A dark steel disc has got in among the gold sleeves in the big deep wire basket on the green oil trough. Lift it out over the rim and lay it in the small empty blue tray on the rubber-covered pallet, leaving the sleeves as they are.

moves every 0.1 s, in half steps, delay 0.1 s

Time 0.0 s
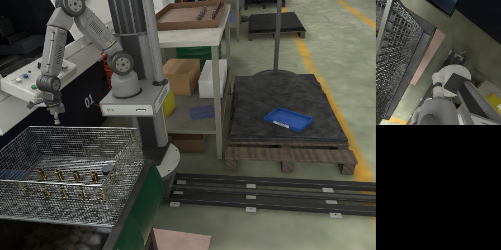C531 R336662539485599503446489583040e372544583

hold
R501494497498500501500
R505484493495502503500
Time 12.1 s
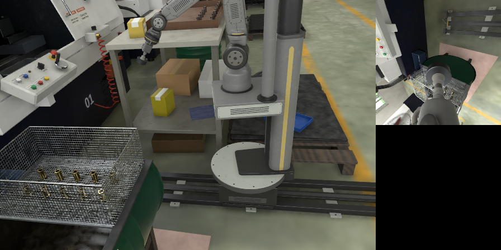C531 R438613593446584501584554508000e546534590

B472504458
B467503452
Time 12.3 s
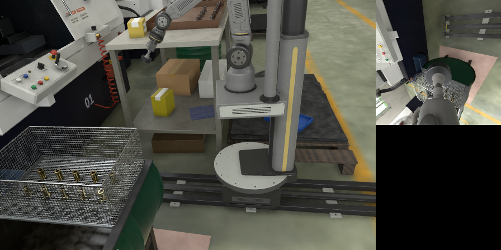C531 R444613599446584504584554503000e552534590

B462502446
B458501441
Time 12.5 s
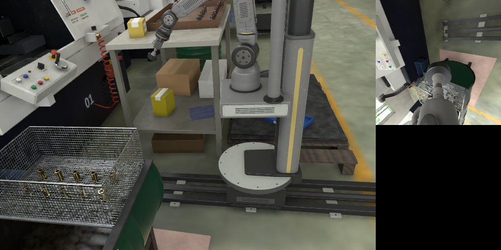C531 R453613608447584509584554497000e560534590

B453499436
B449496432
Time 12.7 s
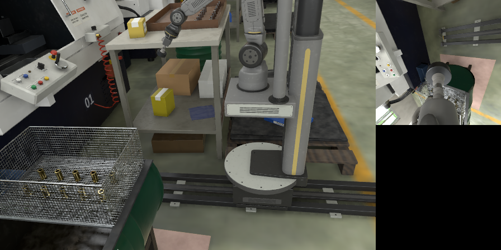C531 R466613618448584514584554489000e571534590

B445493428
B443490425
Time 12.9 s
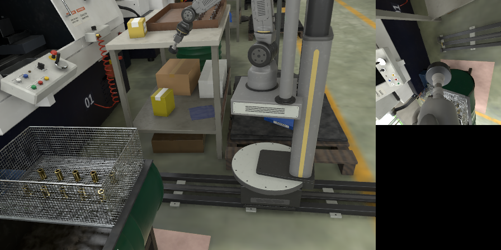C531 R482613629450584519582554480000e584534590

B441486423
B439482421
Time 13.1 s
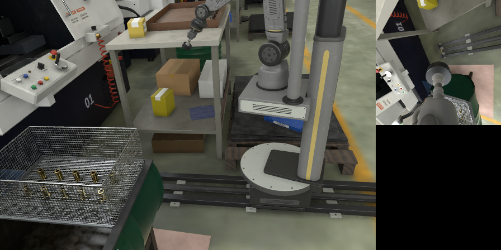C531 R501613641452584525579554470000e598534590

B439478419
B440473418
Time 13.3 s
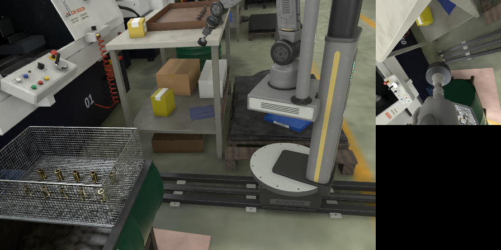C531 R530613654457584532573554458000e614534590

B442469418
B444467419
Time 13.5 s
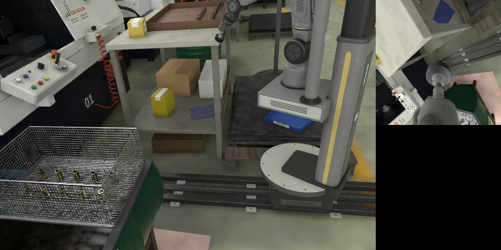C531 R549613662460584536569554451000e630534589

B448465421
B453462423
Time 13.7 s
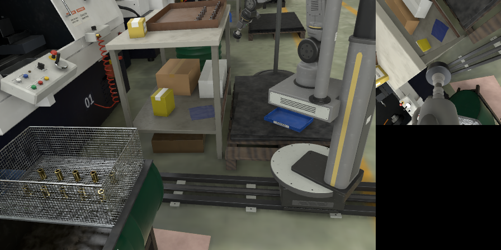C531 R575613670465584541562554443000e646534588

B458461426
B462461429
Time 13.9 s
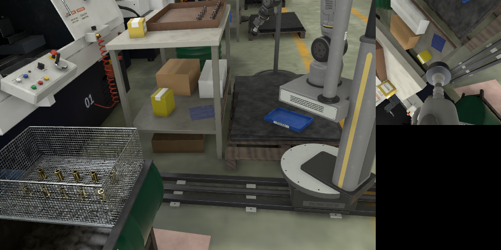C531 R606613678471584546553554434000e661534588

B467463432
B471464436
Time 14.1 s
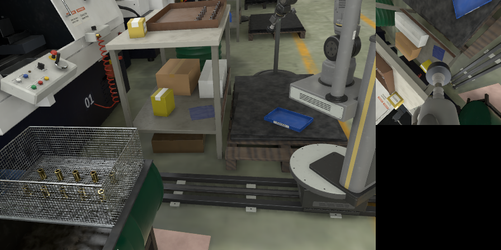C531 R624613682475584548547554430000e675534587

B476466441
B481469447
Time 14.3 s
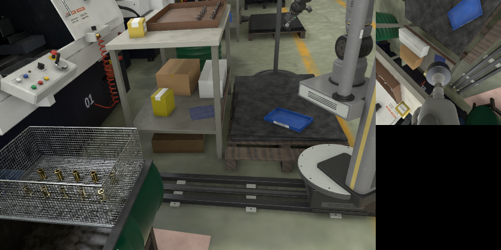C531 R645613685480584550540554426000e686534586

B484472453
B487476459
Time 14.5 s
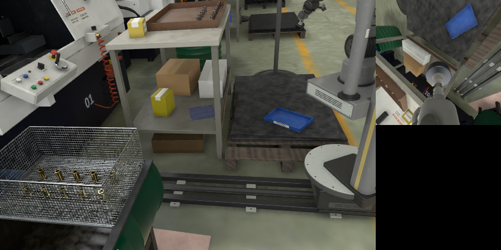C531 R663613687484584552534554423000e695534585

B491480465
B493484471
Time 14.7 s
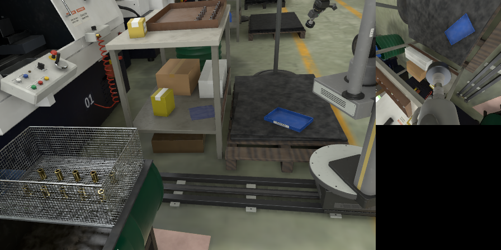C531 R679613688488584553529554421000e701534584

B495488478
B497491486
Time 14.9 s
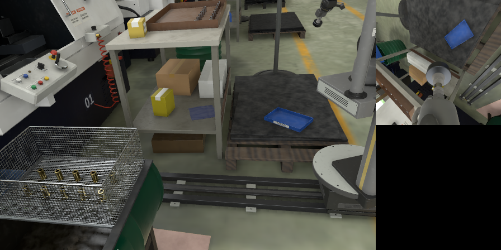C531 R685613688489584553526554420000e705534584

B498496493
hold
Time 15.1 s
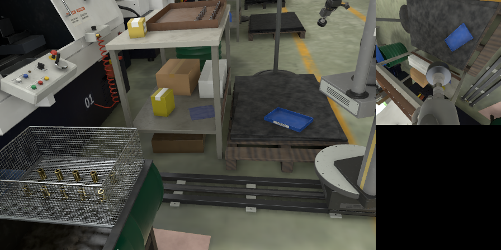C531 R689613688490584553525554419000e706534584

hold
hold
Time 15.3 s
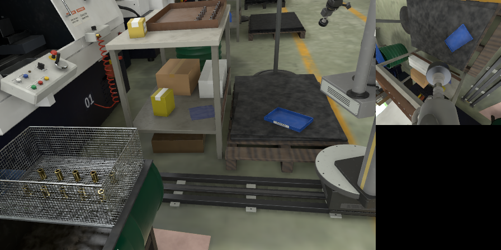C531 R689613688491584553525554419000e706534584

hold
hold
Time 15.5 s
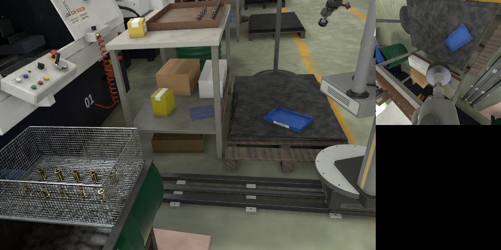C531 R689613688491584553525554419000e706534584

hold
R500504500
R500512500e499514498
R500520500e500526496
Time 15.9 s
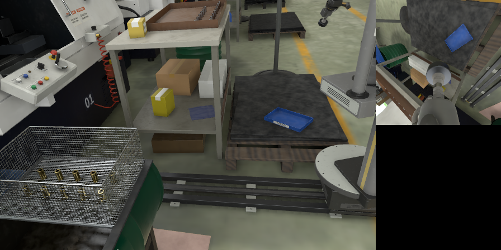C531 R689614688491584553525554419000e706535584

R499526498e500532496
R499534498e499536498
